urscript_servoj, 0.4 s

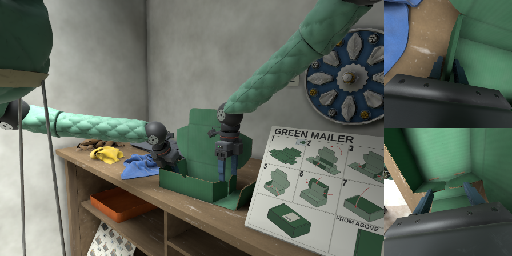R joints 79 66 -121 109 69 -53 -16, 590 -443 83, 0 0 -100, 92 -40 0, 74. L joints 45 10 -84 87 20 -68 60, 689 -216 34, 46 -20 -86, -39 -92 1, 26. Torso joints 936. Base. Camera -293 -523 379, 96 23 -15, 23 -97 1
servoj([1.3809, 1.1516, -2.1140, 1.8939, 1.2119, -0.9270, -0.2781]) # right
rq_move(84) # right
servoj([0.7779, 0.1798, -1.4705, 1.5230, 0.3443, -1.1790, 1.0462]) # left
rq_move(194) # left
set_torso([0.936])
set_base([0.000, 0.000, 0.0000])

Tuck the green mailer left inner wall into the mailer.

servoj([1.3712, 1.1457, -2.1194, 1.8856, 1.2153, -0.9226, -0.2795]) # right
servoj([0.7790, 0.1807, -1.4728, 1.5190, 0.3420, -1.1798, 1.0422]) # left
rq_move(206) # left
set_torso([0.935])
set_base([0.000, 0.000, -0.0003])
